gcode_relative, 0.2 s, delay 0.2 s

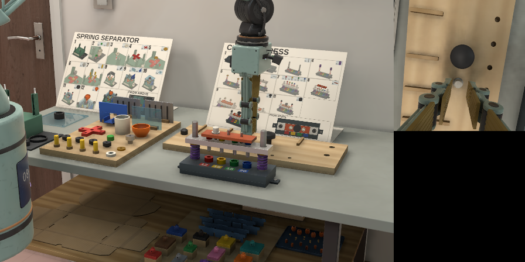R 749 212 79, -1 -1 -100, -52 -85 1, 29. Base. Camera 387 -1380 579, 12 94 -30, 99 -13 0

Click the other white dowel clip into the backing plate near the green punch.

G91 G1 X-0.2 Y-0.4 Z-0.3 A0.0 B0.0 C0.0 S28.9
